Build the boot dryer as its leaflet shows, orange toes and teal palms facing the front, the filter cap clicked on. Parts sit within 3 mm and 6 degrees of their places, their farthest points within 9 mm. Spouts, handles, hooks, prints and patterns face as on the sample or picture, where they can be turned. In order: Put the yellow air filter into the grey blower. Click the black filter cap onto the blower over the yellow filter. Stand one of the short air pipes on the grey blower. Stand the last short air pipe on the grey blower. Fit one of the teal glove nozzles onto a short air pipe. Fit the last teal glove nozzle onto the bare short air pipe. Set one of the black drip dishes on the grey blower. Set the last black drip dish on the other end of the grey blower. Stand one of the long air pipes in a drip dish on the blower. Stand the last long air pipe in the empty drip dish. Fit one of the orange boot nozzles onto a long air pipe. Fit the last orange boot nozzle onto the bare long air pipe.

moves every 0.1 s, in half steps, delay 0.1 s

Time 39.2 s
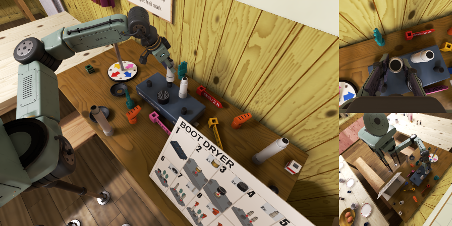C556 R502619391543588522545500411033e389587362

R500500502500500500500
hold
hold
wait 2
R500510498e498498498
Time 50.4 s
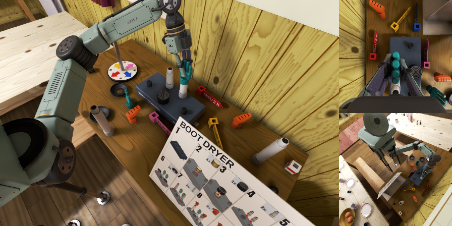C556 R518610375528592472429501430017e420588369

R500498500
hold
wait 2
R500498500500500502519
hold
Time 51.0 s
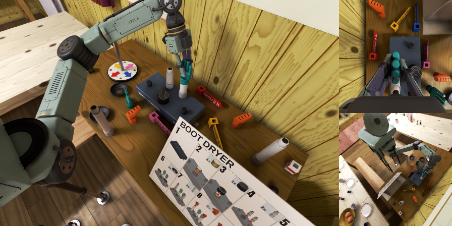C556 R518610375528592472429500430017e420587369

R500500500
hold
hold
hold
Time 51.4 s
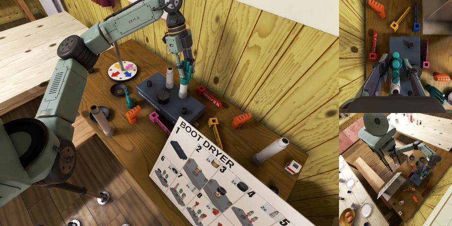C556 R518610375527592472429500430036e421587368

R500488500
R500466500
R500436500e513462492
R500408500e522446486
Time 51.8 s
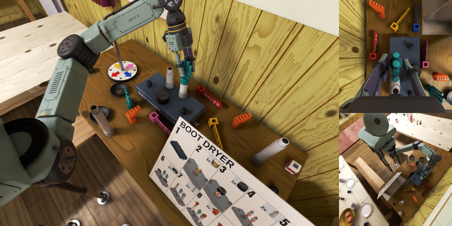C556 R518607375527592472429500430036e422586368

R496400499500500500519e522440483
R490412498500502500500e516450483
R467438497502502502500
R438464493505504503500
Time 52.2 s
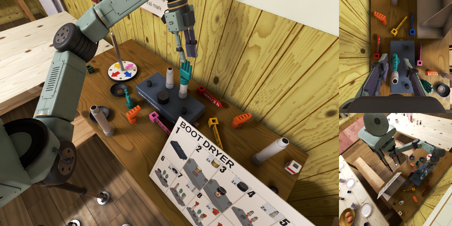C556 R517589375527592472428500430040e425575365

R410496494507506505500
R394526492509510507500e400502495
R385550491510512511500e386496485
R383564490512514514500e390506480
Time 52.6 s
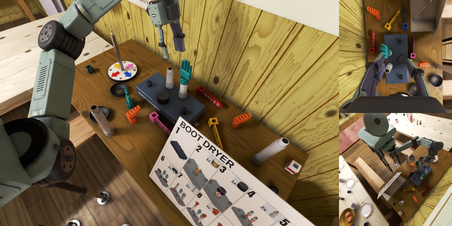C556 R501586374523594476426501433055e412574364

R389570491514516514500e397504473
R392578492517518516500e396502465
R396580492519518515500e408508466
R398586491521518515500e412522465
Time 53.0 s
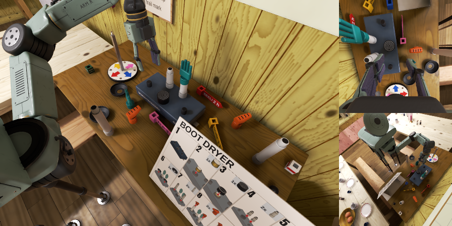C556 R478600372512598484419501442055e390574359

R406584492518518513500e416504454
R418578492514514512500e428498454
R438564493510510511500e447508468
R459548496507508505500
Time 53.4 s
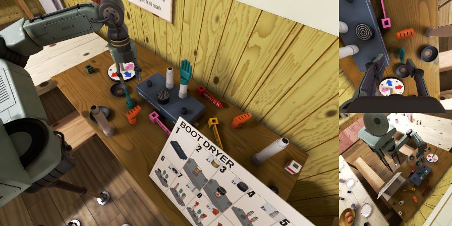C556 R459617370502600497413500452055e372576350

R480528499
hold
R500502500500500502500
hold
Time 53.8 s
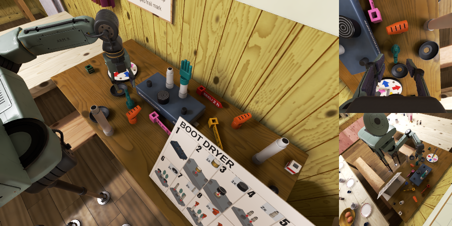C556 R453624370500600500411500455055e367579348

hold
hold
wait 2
R500520500500502498500
R498544500500504498500
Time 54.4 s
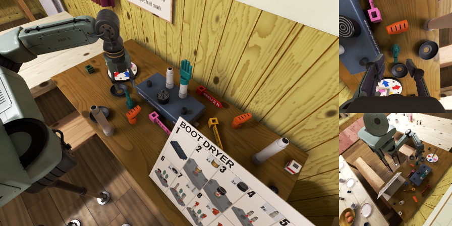C556 R453624370499600500411499455055e367579348

R498568498e490532502
R498578500500502500500e492534503
R498580498500502500500e492536503
R500574500500502500488e495536505
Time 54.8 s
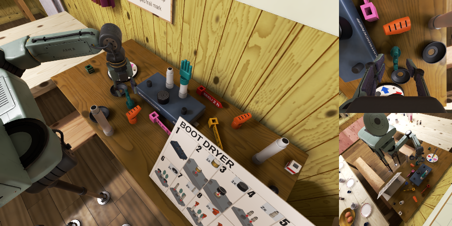C556 R453636370500600500410500457055e366585349

R500556500e499528504
R500538500e494520501
R500518500e494510499
Re496502499
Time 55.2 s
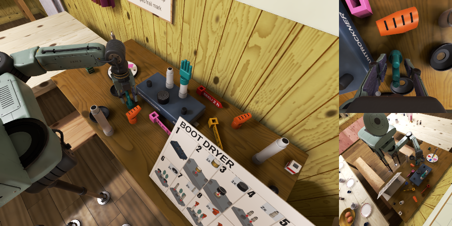C556 R453648370500600500410499457043e365591349

hold
R500500500500500500464
hold
hold
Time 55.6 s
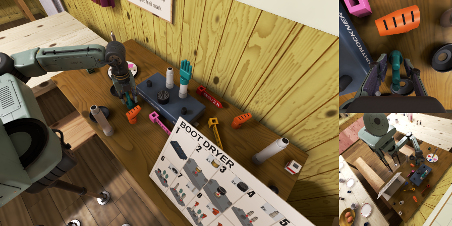C556 R453649370500600500410500457039e365591349

hold
hold
hold
hold
